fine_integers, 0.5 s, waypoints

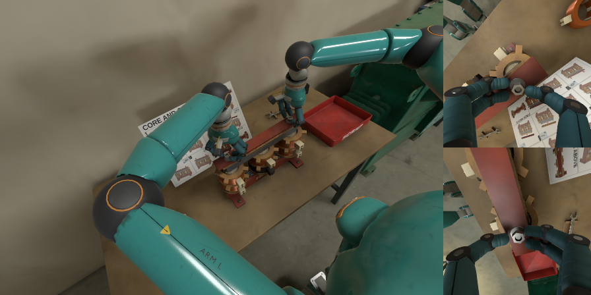R 511 -138 231, 2 -2 -100, 97 -25 2, 22, tips 0 -20 129, 12 19 130, -12 19 130. L 513 123 229, -1 2 -100, 71 70 0, 22, tips 0 20 130, 12 -19 131, -12 -19 131. Base. Camera 153 271 755, 60 -22 -77, -52 -84 -16
51114,-13819,23088,24671,19094,49,2189,0,-2022,12946,1151,1881,13032,-1152,1871,13048,51348,12287,22945,-12026,-28863,-180,2228,0,2022,12958,1152,-1934,13106,-1152,-1898,13072,0,0,0

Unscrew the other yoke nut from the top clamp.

51111,-13830,22974,31063,3341,140,2204,0,-2013,12948,1152,1970,13055,-1152,1882,13040,51384,12268,22971,-25335,-18214,-50,2232,0,2034,12953,1152,-1990,13100,-1152,-1962,13093,1,6,0
